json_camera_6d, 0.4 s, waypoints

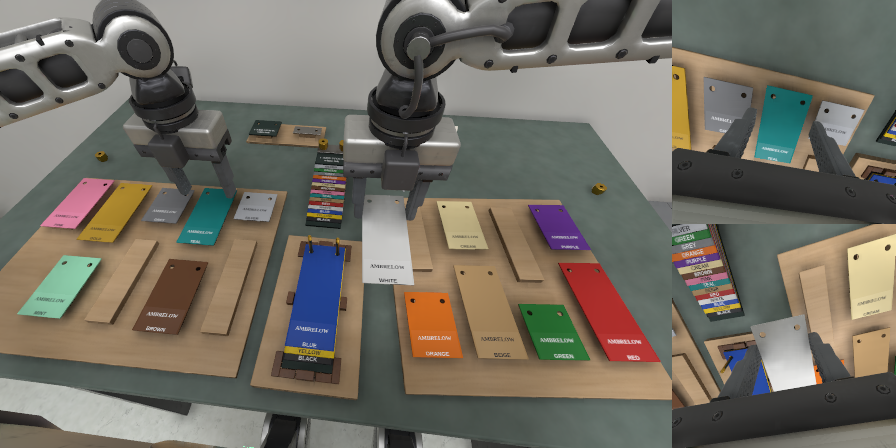R 64 -21 383, 0 62 79, 100 4 -3, 57. L -204 -58 458, 0 62 78, 100 7 -6, 63. Base. Head 6 52. Camera 376, 0 -62 -78
{"right": {"position": [0.064, -0.021, 0.383], "rotation": [0.053, -0.785, 0.617, 0.999, 0.041, -0.034], "gripper": 0.057}, "left": {"position": [-0.204, -0.058, 0.458], "rotation": [0.096, -0.781, 0.616, 0.995, 0.073, -0.062], "gripper": 0.063}, "base": [0.000, 0.000, 0.000], "head": [0.108, 0.901]}

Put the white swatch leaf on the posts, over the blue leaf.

{"right": {"position": [-0.003, 0.027, 0.354], "rotation": [0.094, -0.780, 0.619, 0.996, 0.076, -0.055], "gripper": 0.054}, "left": {"position": [-0.204, -0.058, 0.458], "rotation": [0.094, -0.777, 0.623, 0.996, 0.074, -0.058], "gripper": 0.063}, "base": [0.000, 0.000, 0.000], "head": [0.109, 0.901]}
